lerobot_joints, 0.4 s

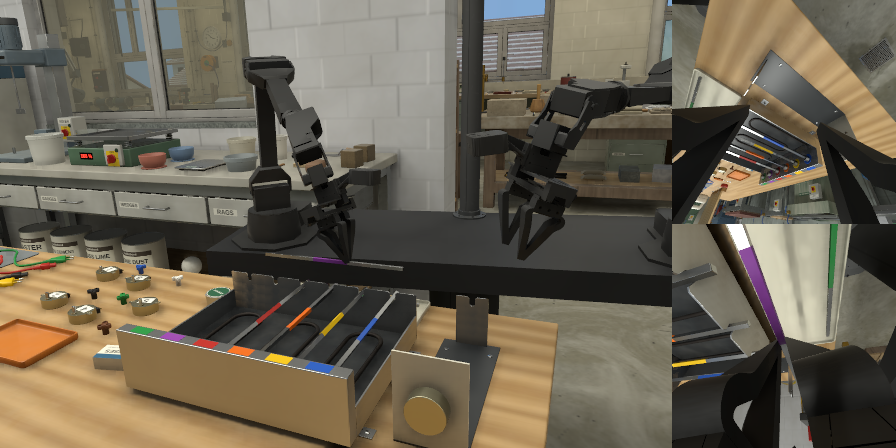R joints 37 6 114 18 40 -58, 376 -185 916, 17 38 -91, -98 15 -12, 5. L joints 37 34 55 12 75 -38, 494 95 993, 11 -33 -94, 96 29 1, 65. Camera 1230 69 1239, -91 -29 -28, -29 96 -5
{"right_j1.pos": 36.6, "right_j2.pos": 6.0, "right_j3.pos": 114.2, "right_j4.pos": 18.1, "right_j5.pos": 39.6, "right_j6.pos": -58.0, "right_grip.pos": 8, "left_j1.pos": 36.8, "left_j2.pos": 33.6, "left_j3.pos": 54.9, "left_j4.pos": 11.8, "left_j5.pos": 75.2, "left_j6.pos": -37.8, "left_grip.pos": 98}

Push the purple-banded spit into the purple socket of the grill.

{"right_j1.pos": 36.6, "right_j2.pos": 4.2, "right_j3.pos": 112.8, "right_j4.pos": 16.5, "right_j5.pos": 42.8, "right_j6.pos": -56.5, "right_grip.pos": 2, "left_j1.pos": 36.8, "left_j2.pos": 33.6, "left_j3.pos": 54.9, "left_j4.pos": 11.8, "left_j5.pos": 75.2, "left_j6.pos": -37.7, "left_grip.pos": 98}
